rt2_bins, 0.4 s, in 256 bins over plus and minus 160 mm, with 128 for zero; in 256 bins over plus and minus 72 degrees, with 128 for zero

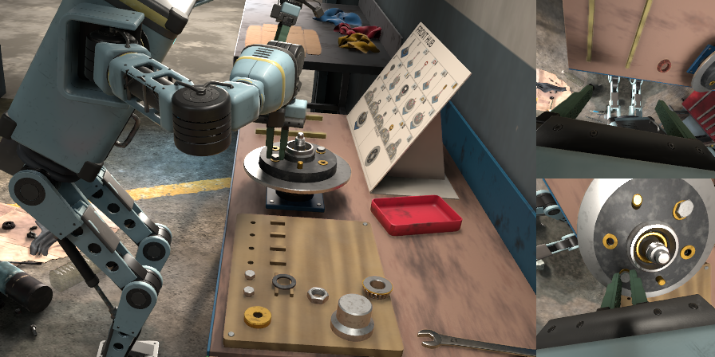R 414 -243 103, 0 0 -100, 99 -17 0, 16. L 419 226 209, -24 -27 -93, 5 -96 27, 110. Base. Camera 346 -1474 654, 4 89 -45, 100 -1 7

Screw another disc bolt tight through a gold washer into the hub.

0 128 128 128 128 128 128 182 128 128 128 128 128 128 0 128 128 128
